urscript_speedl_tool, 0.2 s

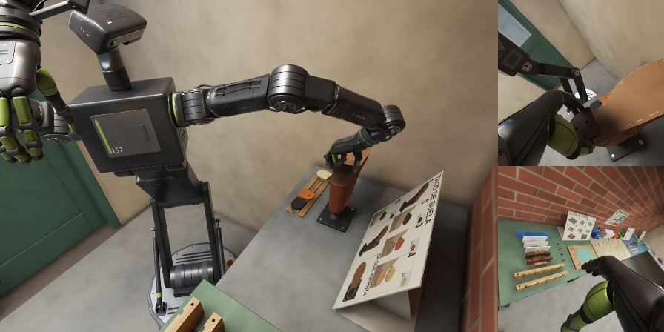R -335 174 376, 0 100 0, 10 0 -100, 96, tips 15 -12 123, 21 106 124, 4 106 125, -13 107 122, -28 104 102. L 259 537 708, -1 100 0, 82 0 -57, 53, tips 15 -13 124, 23 -81 125, 6 -81 125, -10 -42 56, -22 -42 51. Base. Camera 781, -6 58 81, 100 10 0

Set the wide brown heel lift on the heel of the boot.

speedl(in_tool([0.000, 0.000, 0.000, 0.00, 0.00, 0.00]), a=5) # right
rq_move(0) # right
set_thumb([0.000, 0.000, 0.000]) # right
set_index([0.000, 0.000, 0.000]) # right
set_middle([0.000, 0.000, 0.000]) # right
set_ring([0.000, 0.000, 0.000]) # right
set_little([0.000, 0.000, 0.000]) # right
speedl(in_tool([0.002, -0.001, 0.020, 0.00, 0.00, 0.00]), a=5) # left
rq_move(153) # left
set_thumb([0.000, 0.000, 0.000]) # left
set_index([0.000, 0.000, 0.000]) # left
set_middle([0.000, 0.000, 0.000]) # left
set_ring([0.000, 0.000, 0.000]) # left
set_little([0.000, 0.000, 0.000]) # left
set_base([0.000, 0.000, 0.00])
